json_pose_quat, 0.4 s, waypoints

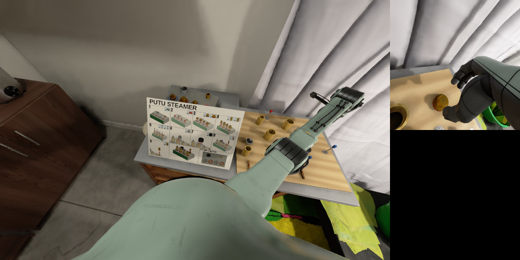R 528 -686 879, 1 0 -100, 41 -91 0, 59, tips 20 17 149, 31 94 150, 8 95 150, -13 48 80. Base. Camera 104 23 1428, 60 -6 -80, -7 -100 2
{"arm": {"position": [0.528, -0.686, 0.879], "rotation": [0.002, 0.978, 0.208, 0.002], "gripper": 0.059, "thumb": [0.020, 0.017, 0.149], "index": [0.031, 0.094, 0.150], "middle": [0.008, 0.095, 0.150], "ring": [-0.013, 0.048, 0.080]}, "base": [0.000, 0.000, 0.000]}

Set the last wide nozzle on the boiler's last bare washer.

{"arm": {"position": [0.529, -0.687, 0.831], "rotation": [0.001, 0.978, 0.209, 0.001], "gripper": 0.058, "index": [0.031, 0.095, 0.150], "ring": [-0.014, 0.049, 0.080]}}
